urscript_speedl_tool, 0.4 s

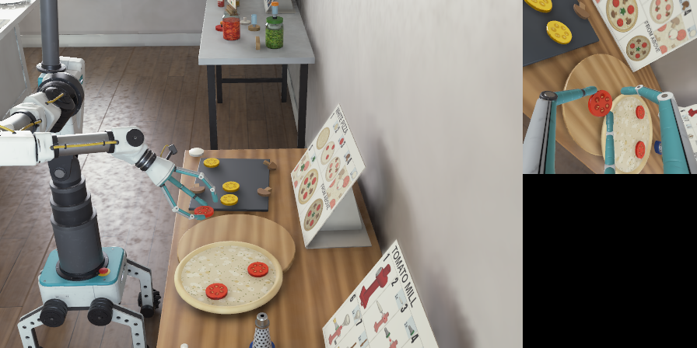R -152 956 1463, 74 67 -3, 31 -37 -88, 55, tips 0 -35 199, 27 16 199, -31 18 199. Base. Camera 1066, 0 50 86, 100 0 0

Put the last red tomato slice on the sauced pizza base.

speedl(in_tool([-0.090, 0.203, 0.063, -0.41, -0.23, 0.43]), a=5)
rq_move(196)
set_thumb([0.000, 0.000, 0.000])
set_index([0.000, 0.000, 0.000])
set_middle([0.000, 0.000, 0.000])
set_base([0.000, 0.000, 0.000])
